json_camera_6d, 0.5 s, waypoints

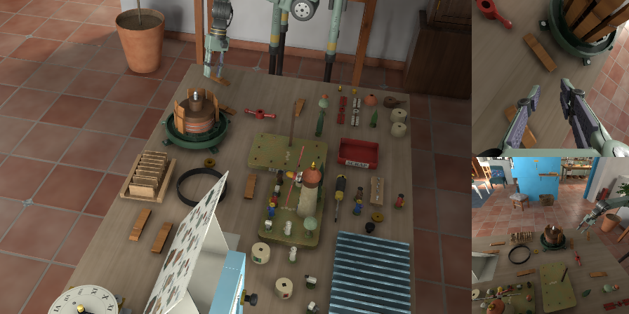R -91 -340 2100, -14 93 33, -90 1 -43, 36. Base. Camera 1251, 2 -75 -66
{"arm": {"position": [-0.091, -0.340, 2.100], "rotation": [0.405, 0.357, -0.842, -0.903, 0.011, -0.430], "gripper": 0.036}, "base": [0.000, 0.000, 0.000]}

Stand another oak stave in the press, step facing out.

{"arm": {"position": [-0.066, -0.372, 2.199], "rotation": [0.696, 0.611, -0.377, -0.695, 0.442, -0.567], "gripper": 0.036}, "base": [0.000, 0.000, 0.000]}
